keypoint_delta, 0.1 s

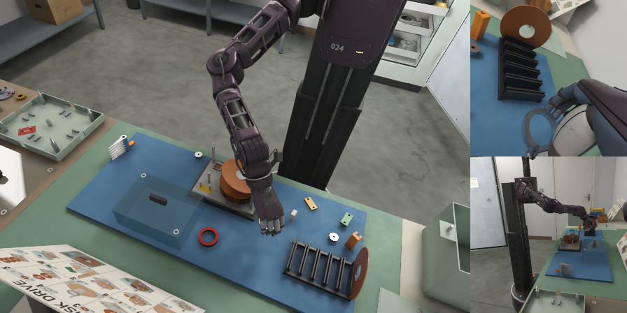R 123 688 398, 0 100 -1, 47 0 -88, 46, tips 13 10 105, 18 69 105, 3 68 105, -10 62 102, -23 64 92. Base. Camera 799, 4 74 67, 100 -5 0

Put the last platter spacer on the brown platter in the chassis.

R483461537504499486499499518t501513498i500492499m500495499r500500500l500500500 B500500500
